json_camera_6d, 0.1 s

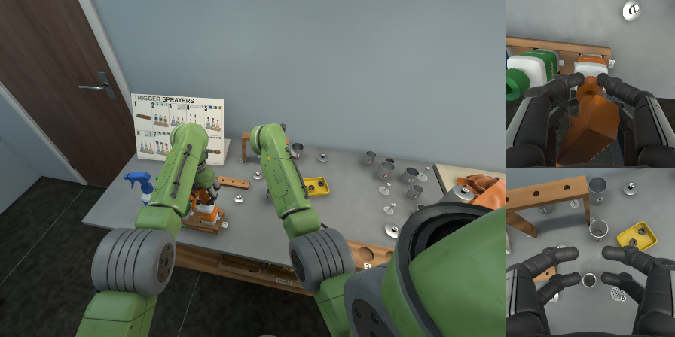R 94 -35 845, 22 16 96, 92 28 -26, 25, tips 18 -21 131, 18 21 131, -18 21 131, -18 -21 131. L -162 96 770, 0 67 74, 99 10 -9, 15, tips 18 15 147, 18 -16 147, -18 -17 147, -18 16 147. Base. Head -22 48. Camera 805, 0 -67 -74
{"right": {"position": [0.094, -0.035, 0.845], "rotation": [0.313, -0.946, 0.082, 0.924, 0.283, -0.258], "gripper": 0.025, "thumb": [0.018, -0.021, 0.131], "index": [0.018, 0.021, 0.131], "middle": [-0.018, 0.021, 0.131], "ring": [-0.018, -0.021, 0.131]}, "left": {"position": [-0.162, 0.096, 0.770], "rotation": [0.133, -0.733, 0.667, 0.991, 0.100, -0.088], "gripper": 0.015, "thumb": [0.018, 0.015, 0.147], "index": [0.018, -0.016, 0.147], "middle": [-0.018, -0.017, 0.147], "ring": [-0.018, 0.016, 0.147]}, "base": [0.000, 0.000, 0.000], "head": [-0.382, 0.835]}

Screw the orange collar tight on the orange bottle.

{"right": {"position": [0.094, -0.035, 0.845], "rotation": [0.313, -0.946, 0.081, 0.924, 0.283, -0.258], "gripper": 0.026, "thumb": [0.018, -0.021, 0.131], "index": [0.018, 0.021, 0.131], "middle": [-0.018, 0.021, 0.131], "ring": [-0.018, -0.021, 0.131]}, "left": {"position": [-0.162, 0.097, 0.770], "rotation": [0.369, -0.692, 0.620, 0.930, 0.276, -0.244], "gripper": 0.000, "thumb": [0.018, 0.008, 0.143], "index": [0.018, -0.004, 0.142], "middle": [-0.018, -0.002, 0.141], "ring": [-0.018, 0.007, 0.143]}, "base": [0.000, 0.000, 0.000], "head": [-0.381, 0.835]}
